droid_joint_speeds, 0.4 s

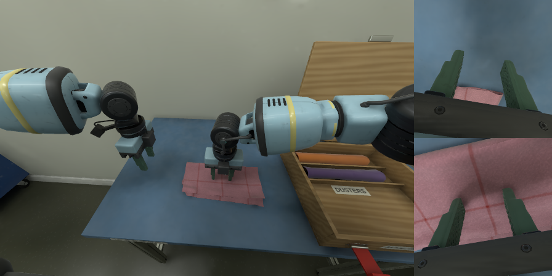R joints 131 12 -112 95 -79 71 79, 483 -21 23, 0 -1 -100, -1 -100 1, 47. L joints 142 47 -113 111 103 -79 -30, 477 226 95, 0 0 -100, 100 0 0, 46. Torso joints 380. Base. Head 5 42. Camera 207 7 449, 74 6 -67, 9 -100 0

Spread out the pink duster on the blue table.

[-0.04, -0.01, -0.03, 0.00, -0.04, -0.04, 0.03, 0.57, 0.00, 0.00, 0.00, 0.00, 0.00, 0.00, 0.00, 0.58, 0.000, 0.000, 0.000, 0.000, 0.00, 0.00]
